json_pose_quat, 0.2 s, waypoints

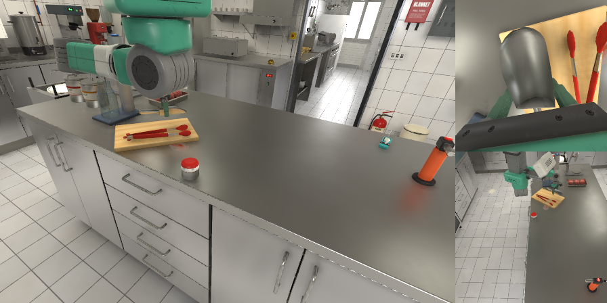R 138 475 88, 0 0 -100, -17 -99 0, 72. Base. Camera -166 -552 493, 47 72 -51, 85 -53 4
{"arm": {"position": [0.138, 0.475, 0.088], "rotation": [0.001, -0.996, 0.084, -0.002], "gripper": 0.072}, "base": [0.000, 0.000, 0.000]}

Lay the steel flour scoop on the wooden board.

{"arm": {"position": [0.139, 0.475, 0.063], "rotation": [0.001, -0.996, 0.084, 0.002], "gripper": 0.063}}
